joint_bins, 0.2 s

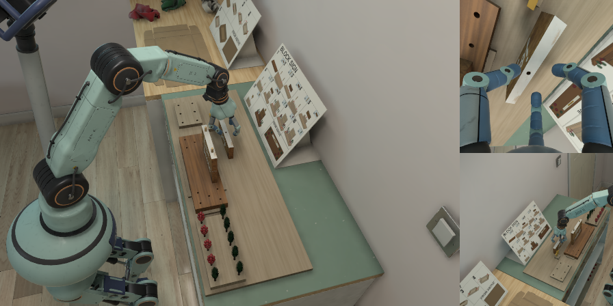R joints -24 24 91 -12 46 31, 516 208 98, 21 0 -98, 98 0 21, 51, tips 0 -34 147, 29 17 147, -29 17 147. Torso joints 227. Base. Camera 257 -720 1033, 18 64 -74, 97 -25 2

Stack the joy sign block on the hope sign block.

129 133 132 126 119 130 92 128 128 128 128 128 128 128 128 128 128 128 128 128
